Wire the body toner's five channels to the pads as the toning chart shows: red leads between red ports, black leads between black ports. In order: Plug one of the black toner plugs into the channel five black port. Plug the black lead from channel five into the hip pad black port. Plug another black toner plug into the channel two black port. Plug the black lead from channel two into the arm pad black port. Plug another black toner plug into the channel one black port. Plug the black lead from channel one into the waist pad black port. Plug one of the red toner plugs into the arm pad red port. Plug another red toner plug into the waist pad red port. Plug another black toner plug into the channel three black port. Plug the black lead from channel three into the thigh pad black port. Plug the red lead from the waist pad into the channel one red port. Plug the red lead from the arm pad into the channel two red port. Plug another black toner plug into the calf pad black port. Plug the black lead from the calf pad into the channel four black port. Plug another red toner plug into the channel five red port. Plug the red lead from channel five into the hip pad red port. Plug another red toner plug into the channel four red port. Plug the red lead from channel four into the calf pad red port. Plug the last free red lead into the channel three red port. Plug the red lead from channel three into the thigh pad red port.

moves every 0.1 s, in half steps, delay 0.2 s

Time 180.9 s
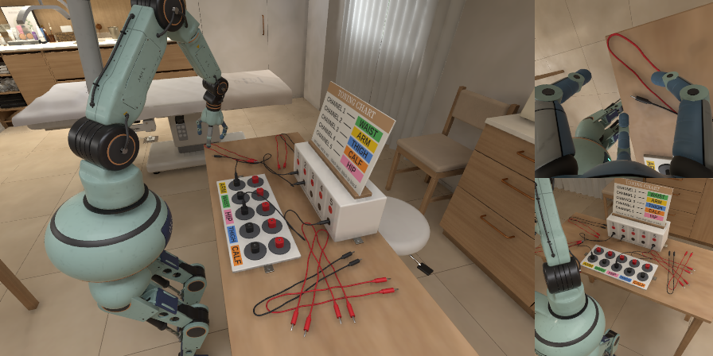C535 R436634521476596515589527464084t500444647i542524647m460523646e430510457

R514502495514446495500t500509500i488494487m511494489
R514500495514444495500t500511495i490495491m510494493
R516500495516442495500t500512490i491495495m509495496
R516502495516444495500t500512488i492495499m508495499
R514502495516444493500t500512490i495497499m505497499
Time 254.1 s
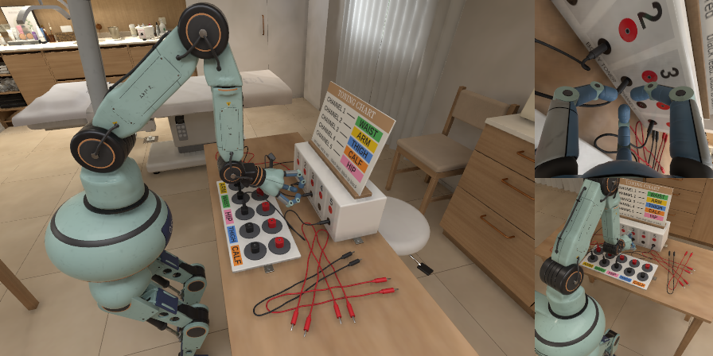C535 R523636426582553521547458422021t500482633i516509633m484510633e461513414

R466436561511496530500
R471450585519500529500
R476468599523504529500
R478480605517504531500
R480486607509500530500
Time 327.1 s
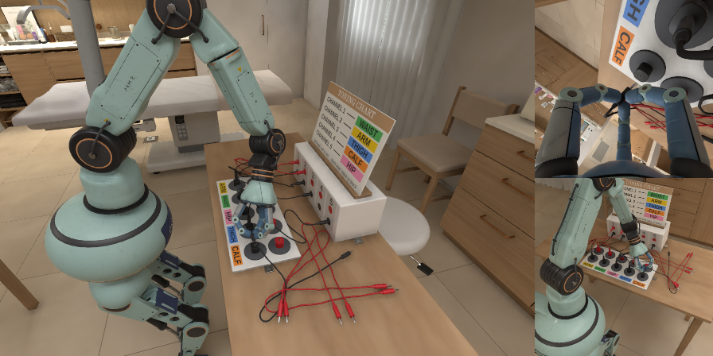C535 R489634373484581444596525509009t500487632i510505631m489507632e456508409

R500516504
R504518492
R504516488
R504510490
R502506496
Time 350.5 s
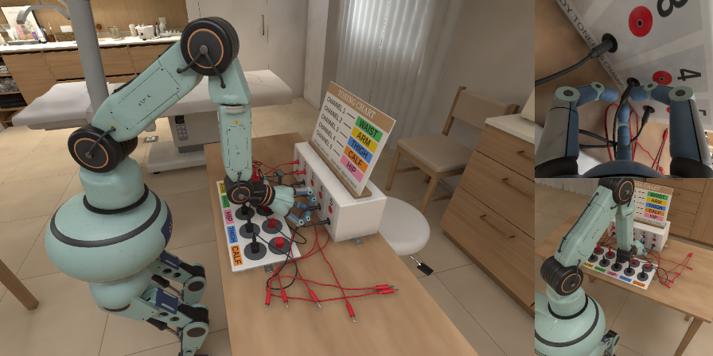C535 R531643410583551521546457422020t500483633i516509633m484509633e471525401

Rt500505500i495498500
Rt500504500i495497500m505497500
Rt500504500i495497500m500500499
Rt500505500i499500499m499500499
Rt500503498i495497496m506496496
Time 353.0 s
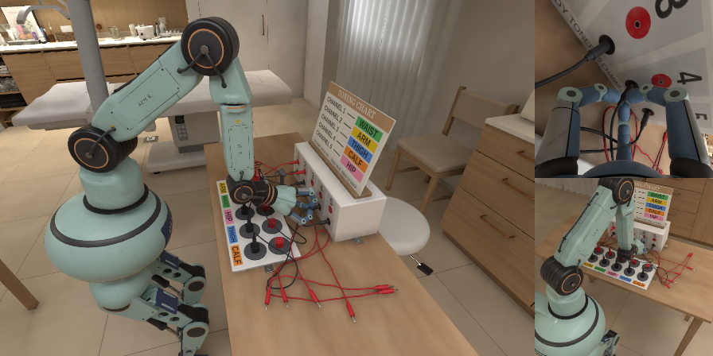C535 R533643410583551521546457422017t500483633i514508632m486508632e471525402

R486484495m499500500
R490488498
Rm501500500
R500498500m501500500
hold
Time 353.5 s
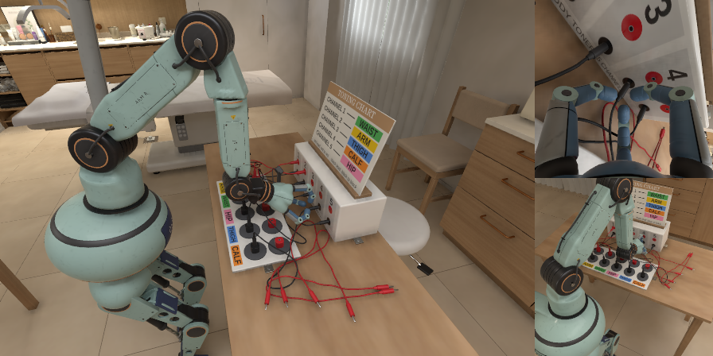C535 R530640410583551521546457422021t500481632i516509632m484510632e469521401

hold
R498508500
R498516500t500503499i496498498m503498498
R504516500t500500501i499500500m500499500
R508512500t500503499i496498498m504498498
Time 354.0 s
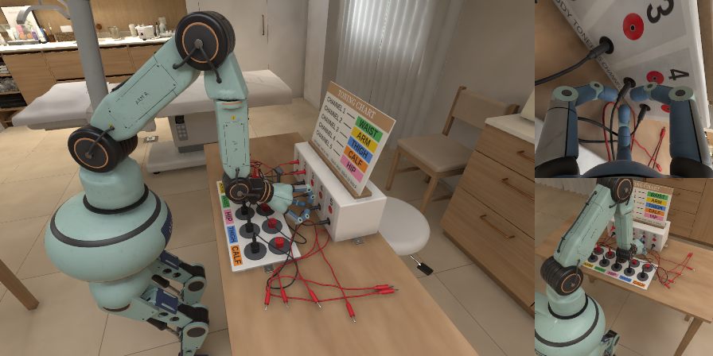C535 R530642410583551521546457422020t500482632i515509632m485509632e470523401

R506506502t500500501i501501501m500500501
hold
R500500500
Rt500505500i496498501m503498501
hold
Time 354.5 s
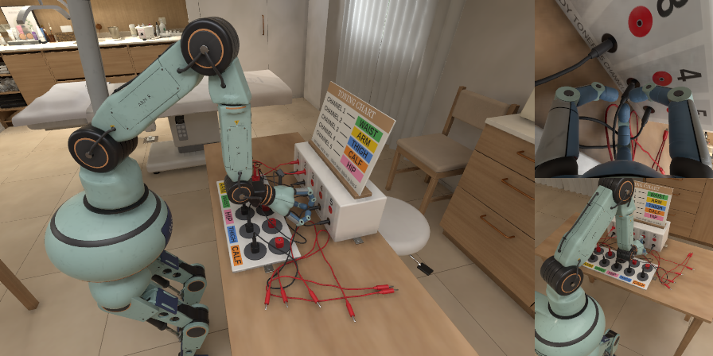C535 R531643410583551521546457422018t500483633i514509632m486508632e471525401

Rt500505500i496497500m504498500
Rt500505500i495497500m505497500
Rt500505500i495497500m501500500
Rt500505500i500500499
Rt500504497i493496495m507496495
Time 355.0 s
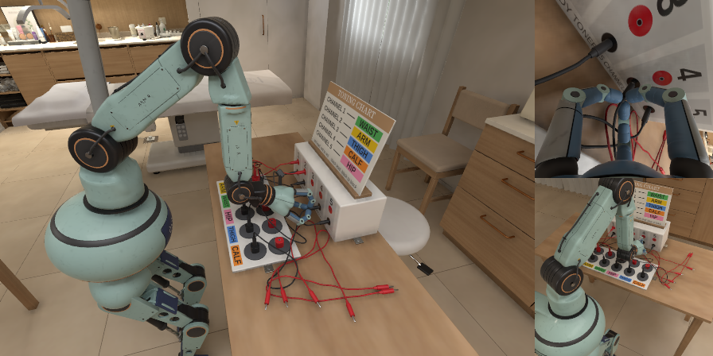C535 R531643410583551521546457422006t500490633i509505634m489506634e471524401

Rt500508493i487492490m514491490
Rt500507494i488493492m513492491
R506502500t500505496i492495494m509494494
R510502502t500506495i491495494m510494493
R516500505
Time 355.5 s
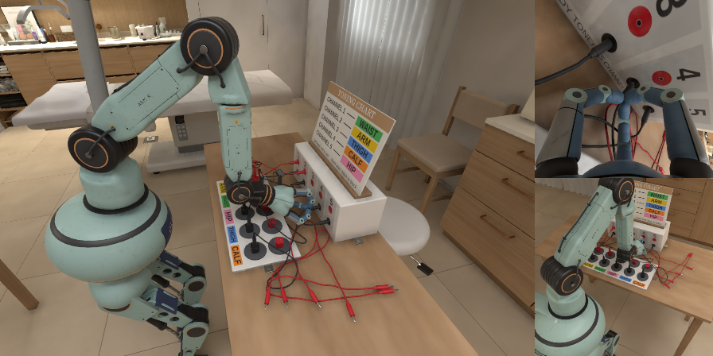C535 R531643410583551521546457422004t500491633i508504632m490506633e471525401

R522500507t500504497i495497497m506497496
R528500507t500504498
R530500507
R526502507m507497497
R522504505
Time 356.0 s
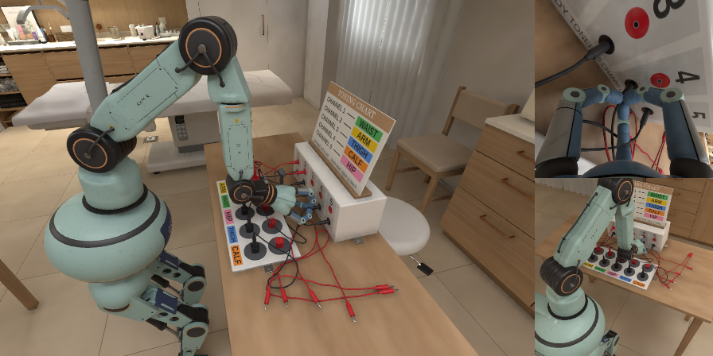C535 R533643410583552521546457422004t500490632i507504631m490505632e471524402

R524504505
R522504505
R510504502
R498502500
Rt500502499i499500499m504499498
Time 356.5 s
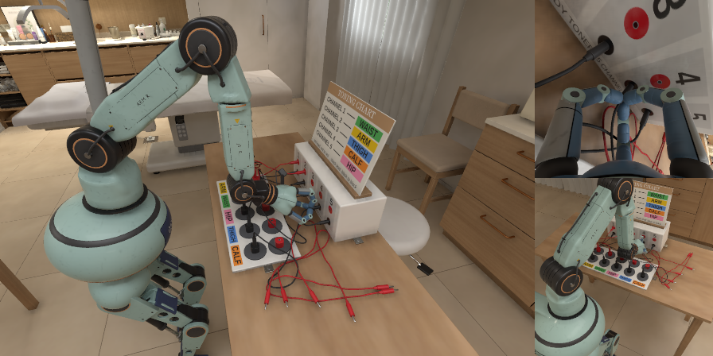C535 R533643410583551521546457422004t500490632i507504631m490505632e471524402

R506504502t500496499i504503500m498501499
Rt500492500i508505501m494503500
R504500500t500491501i508505502m494504501
R494490498m494503501
R486484495t500498500m498501500
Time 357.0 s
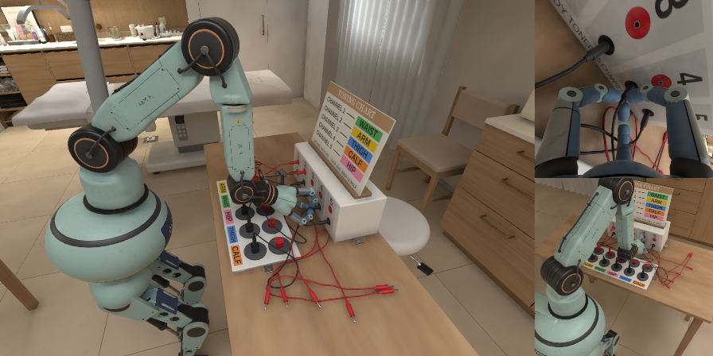C535 R533643410583551521546457422017t500483632i514508632m486508633e471525402

R486484495
R490488498
R496494500
hold
hold
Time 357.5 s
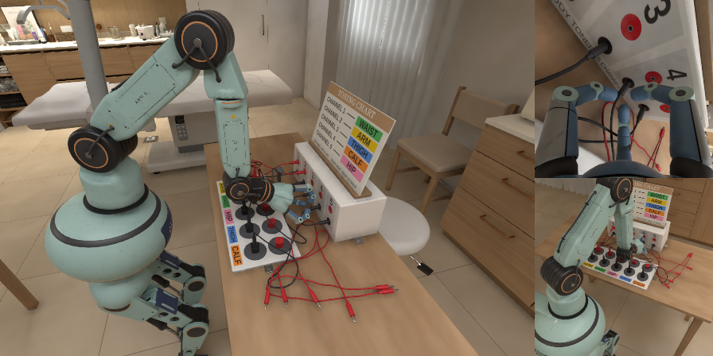C535 R530640410583551521546457422022t500481633i516509633m484509633e469521401

R490488498
R478472493500502502500
R461442485506510508500
R449420472511520518500
R460420454517534525500
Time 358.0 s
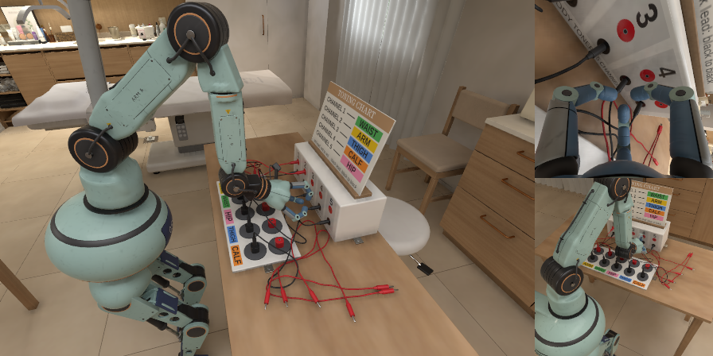C535 R524631407582554518544462419022t500481633i516509633m484509633e462514401

R482434443519542527500
R500450438521546529500
R512460436519548529500
R520468435517550527500
R525474431515554525500
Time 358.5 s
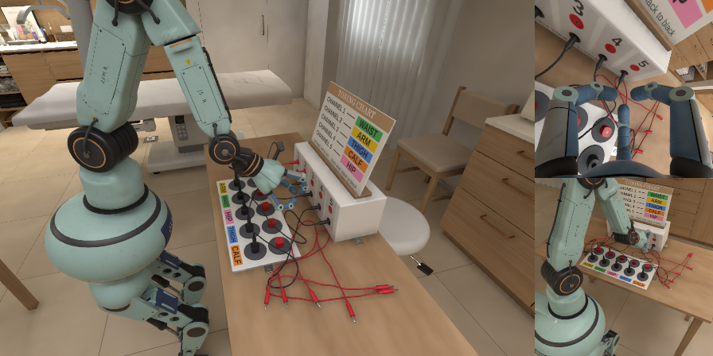C535 R521616391570572499513486402022t500481633i516510633m484509633e437496402

R529480427513554523500
R533486425513554523500
R537492423511554520500
R539498421509556520500
R537508421505556518500
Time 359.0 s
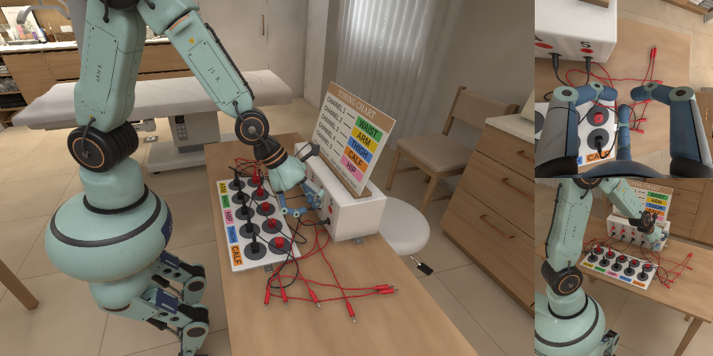C535 R529613371548585480465498406022t500481632i516510633m484509633e439496400

R537518421503556518500
R539536421501556518500
R537556423501556518500
R533576429499550518500
R524588437499544518500
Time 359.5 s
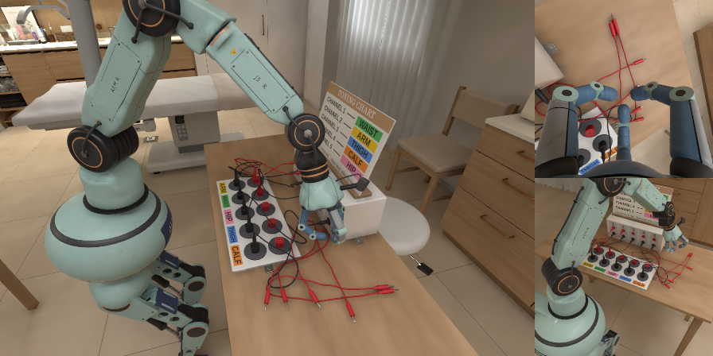C535 R536621351521592467427492432022t500481632i516510633m484509633e457510393

R516582453497534514500
R509568466498522510500
R505544480498512506500
R502522490
hold
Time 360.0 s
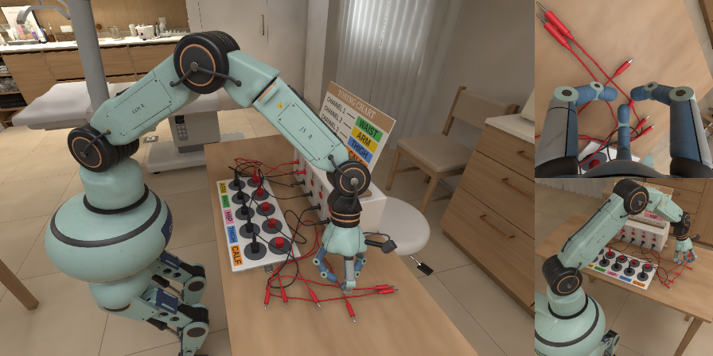C535 R540640339499593464412482456022t500481632i516510633m484509633e473531385

R500502500
R500500500500500500500
hold
R502504498
R511514486
R519526477
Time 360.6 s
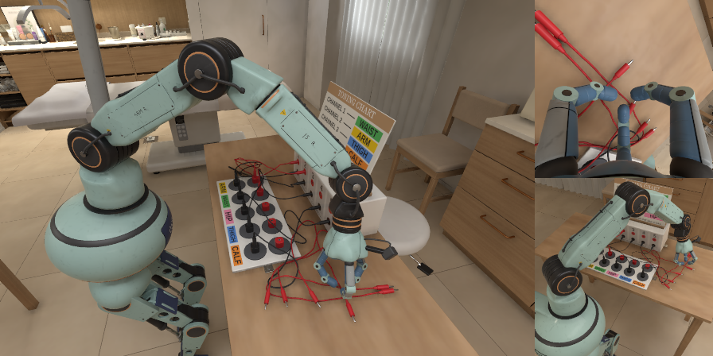C535 R540641339499593464412482455022t500481632i516510633m484509633e474532385

R519534477500502500500
R517532483
R510530488
R506528492
R504524494
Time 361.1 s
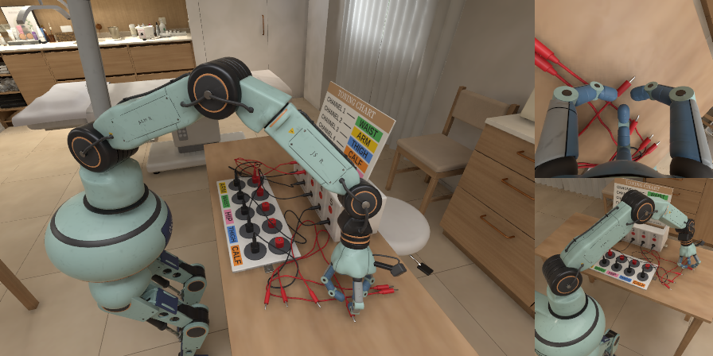C535 R544649334498593464412482456022t500481632i516510633m484509633e478541381

R502516498
R500510500
Ri500499501
hold
hold
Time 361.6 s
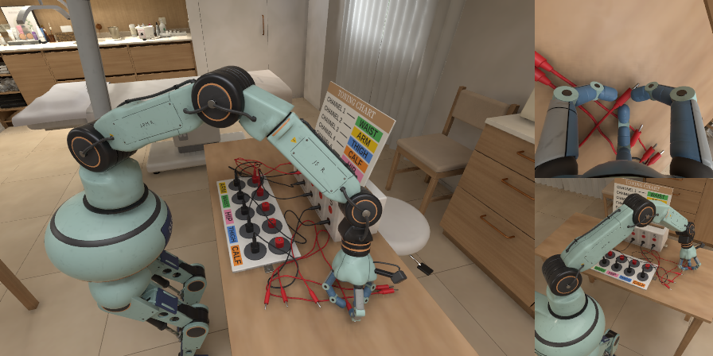C535 R545652333499593464412482456022t500481632i516510632m484509633e479544381

Rt500505500i497498501m504498500
hold
Rm504497500
Rt500504501i496498501m500500499
Rt500504500m499500499
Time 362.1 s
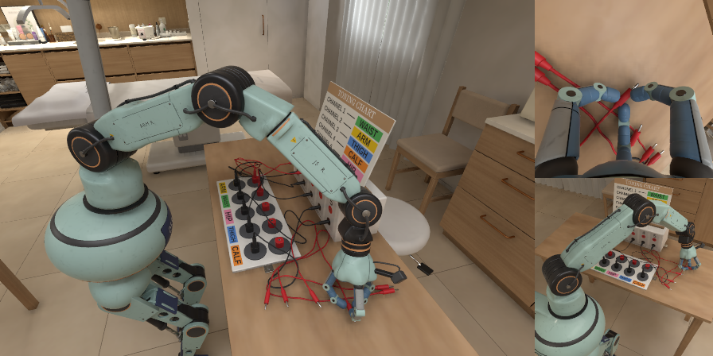C535 R545652333499593463412482456016t500486632i516509632m486508633e479544381

Rt500504500i500500501
Rt500505500
Rt500501499i498498499m503498499
Rt500503497i494496498m506496497
Rt500504496i493495497m507495496
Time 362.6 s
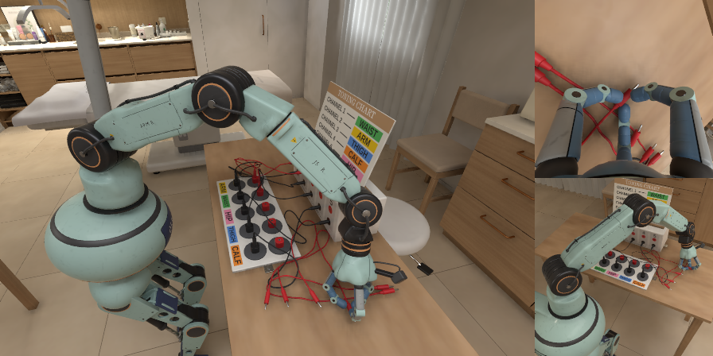C535 R545652333499593463412482456014t500490633i516510632m486509632e479544381

R498502504
R498490508
R497474514
R497460518t500503498i500500501m504496498
R497452522
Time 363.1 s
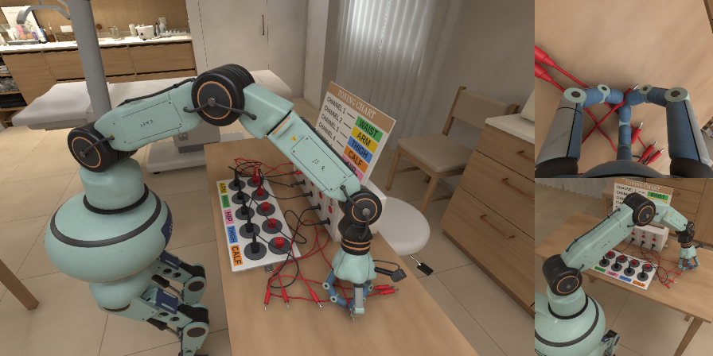C535 R545650335499593464412482456008t500490633i509506629m488509632e478542382

R497450524
R497460518
R498482508
hold
hold
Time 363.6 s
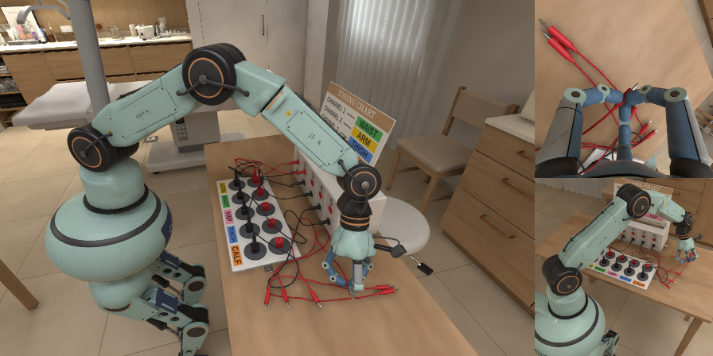C535 R544639339499593464412482456008t500490633i509506629m488509632e475534385

hold
R501474516498476494500
R501450534499452486500
R496440544497444482500
R494446544495444484500t500504497i500499500m504496497
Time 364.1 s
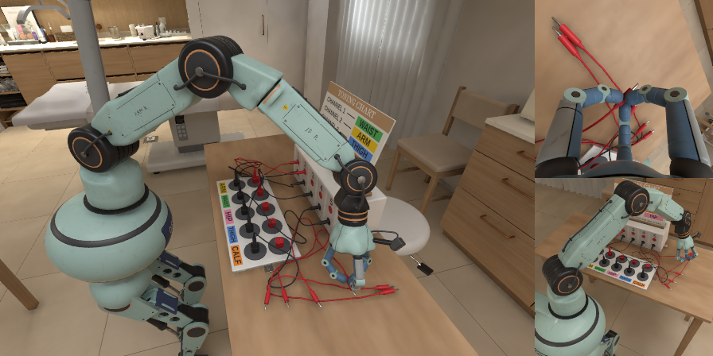C535 R545634343510593464420486441008t500490633i509506629m488509632e470526388

R492452546495444484500i499499499m505495496
R488458548495444484500t500505496
R482462549493444484500
R478468549491444484500i499500500
R474474553489444482500
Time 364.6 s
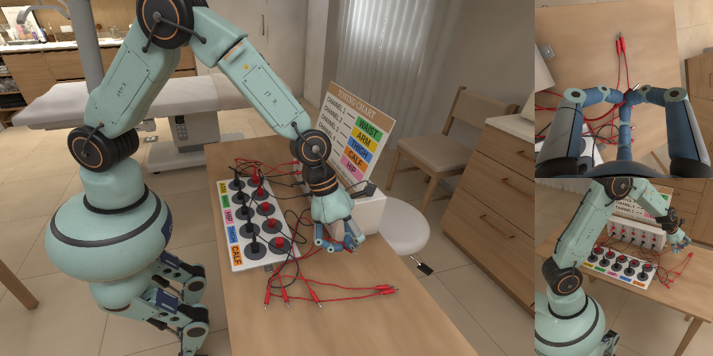C535 R542620358545585473465489407007t500490633i509505628m488509632e455508394

R472482555489446480500
R466490561487446479500
R462500567487446481500
R462510567487446479500
R464522567489448480500
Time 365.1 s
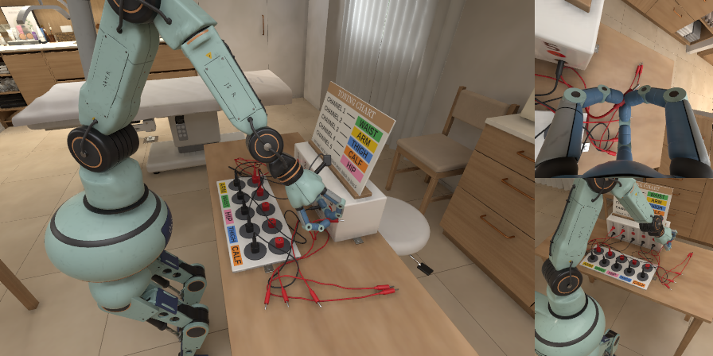C535 R535615372568573490508479403007t500490633i508505628m488509632e444500397

R469546569491450482500
R483568569493452484500
R504572554496464488500
R519564533498478492500
R519544515500488496500
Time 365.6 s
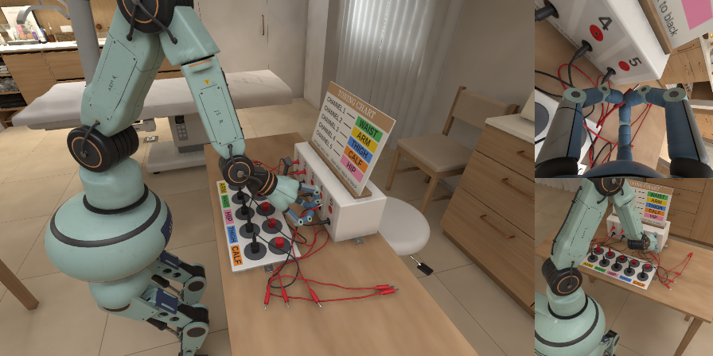C535 R531629391578561517545465418007t500490633i508505628m488509632e455508394

R512524504t500504497i502501502
R504510500500498500500t500503498m504495497
R502502500
Rm503496497
hold
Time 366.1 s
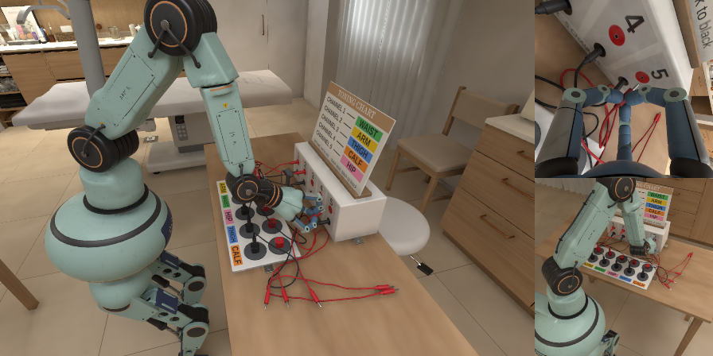C535 R533634393578560520548464420008t500490633i509505629m488509632e461514392

hold
R508496506
R514492511
R514496507
R512504498
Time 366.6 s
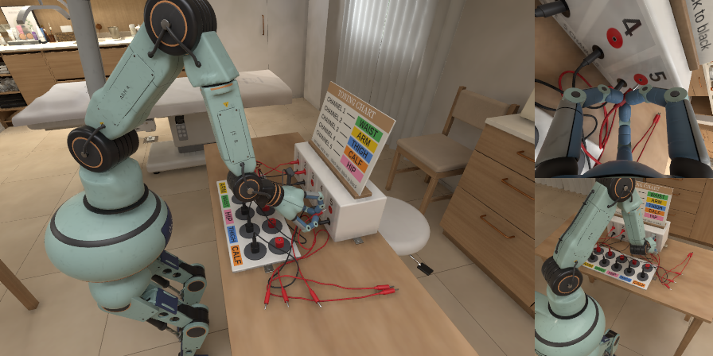C535 R535633394578560520548464419008t500490633i510506630m488509632e461513393

R510508496
R510506496
R508502500
R504498500500500498500
R502494502500498494500i499500500
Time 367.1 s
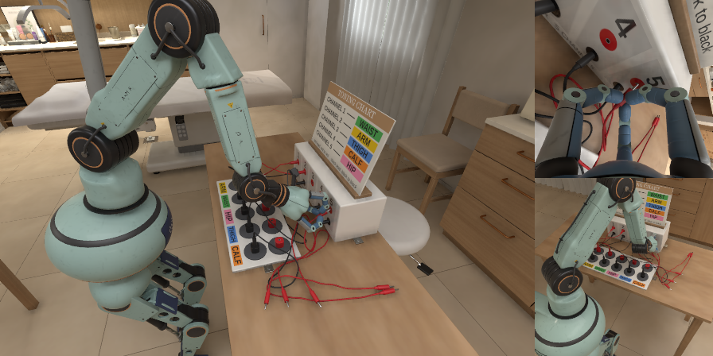C535 R537634393578560520548465420008t500490633i510506630m488509632e462515393

R502492502498498492500t500504497m504496497
R502492500496498490500t500505497i499499499m505495497
R502490502498496490500i499499499
R504490502498496490500
R508488502498498490500
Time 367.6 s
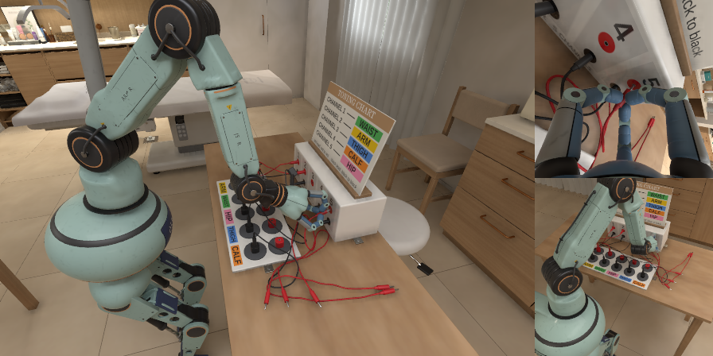C535 R537632394581555521547460421008t500490633i509505629m488508632e462515392

R508490502
R508494502
R508498502
R508502502
hold
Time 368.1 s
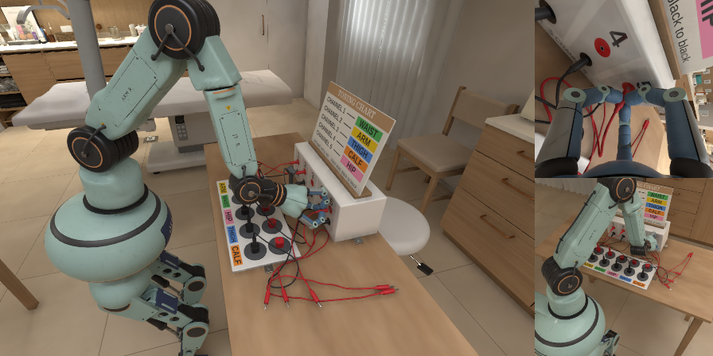C535 R538630394583552521546458422008t500490633i509505629m488509632e462515392

hold
hold
hold
R508500502t500507495i497498498m507494495
R512500502t500508495i495497497m508493494
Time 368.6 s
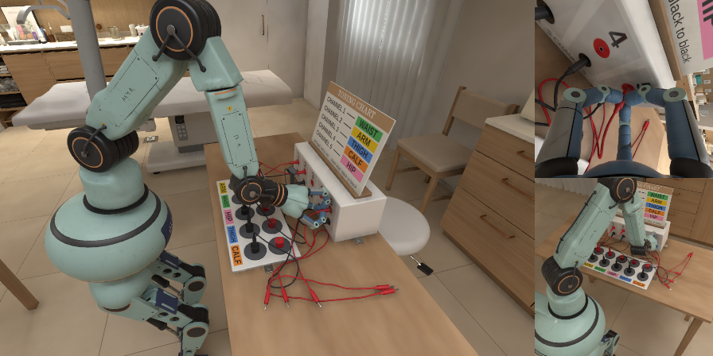C535 R539631394583551521546458422007t500490633i509505629m488509632e463515392

R512498502t500502498i499499499m503498498
Rt500498501i503502502m499500501
Rt500496501i505503502m497502501
Rt500496500m496502500
Rt500497500
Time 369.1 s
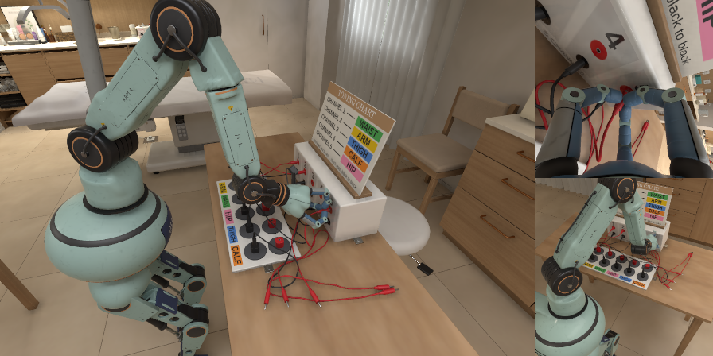C535 R540630394583551521546458422009t500488633i508505629m487509632e463516393

Rm499500500
Ri503502501m502499500
R498500500
R482504495i504502502
R466508493
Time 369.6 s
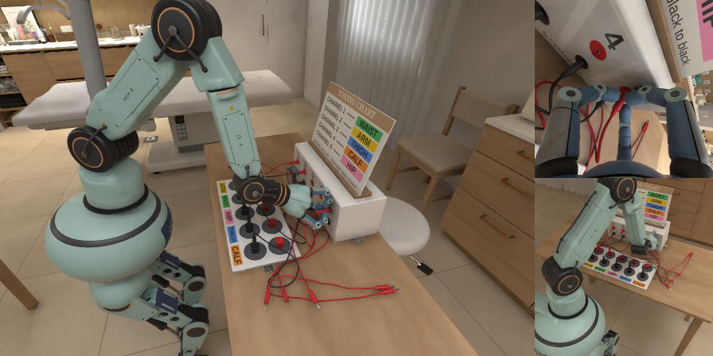C535 R540631394583551521546457422014t500485633i511506629m486510632e463516393

R474506493t500498500m500499501
Ri501501502m499499501
Ri501501502
Rt500506499i498499502m504497500
Rm504497500
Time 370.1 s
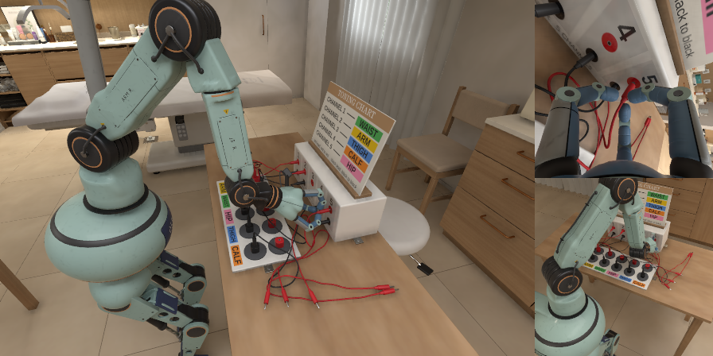C535 R535632393583551521546457422017t500483633i513508631m486509633e463516391

Rt500505500i497498501m504497500
Rt500504500i496498500m504497500
Rt500504500i496497500m504497500
Rt500503498i495497497m505497497
Rt500511492i485491488m515491487
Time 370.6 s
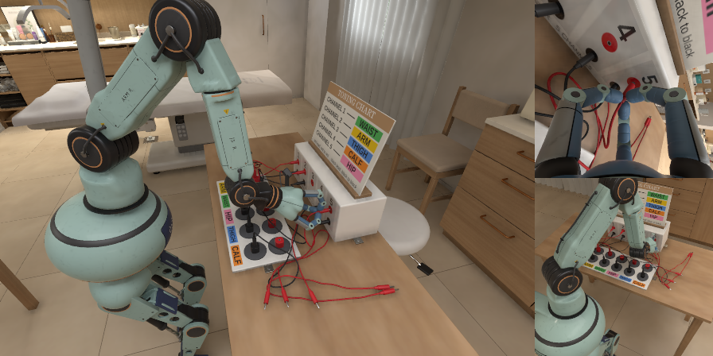C535 R535632393583551521546457422006t500490633i510506634m490506634e463516391

Rt500518485i477487477m523487476
Rt500520483i475486474m525485473
R506502502t500518484i478488479m524486476
R512500504t500517486i482490484m522487478
R518498505t500518484i481489482m524486475
